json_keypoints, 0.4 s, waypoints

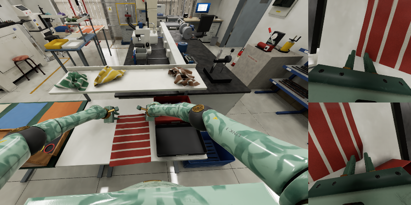R 572 32 35, 43 29 -86, 90 -8 42, 26. L 576 254 30, 43 -28 -86, -90 -6 -43, 26. Base. Head -3 48. Camera 112 -4 687, 67 -3 -74, -5 -100 0
{"right": {"points": [520.9, -2.6, 137.5, 551.7, 33.7, 25.0, 593.1, 30.0, 44.5]}, "left": {"points": [524.3, 287.3, 132.7, 555.2, 252.4, 19.8, 596.2, 255.0, 39.4]}, "base": [0.0, 0.0, 0.000], "head": [-0.051, 0.836]}

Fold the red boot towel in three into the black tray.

{"right": {"points": [520.4, -2.6, 139.5, 551.4, 33.7, 27.0, 592.8, 30.0, 46.6]}, "left": {"points": [523.9, 287.1, 135.3, 554.8, 252.1, 22.5, 595.8, 254.6, 42.1]}, "base": [0.0, -0.2, 0.000], "head": [-0.054, 0.838]}
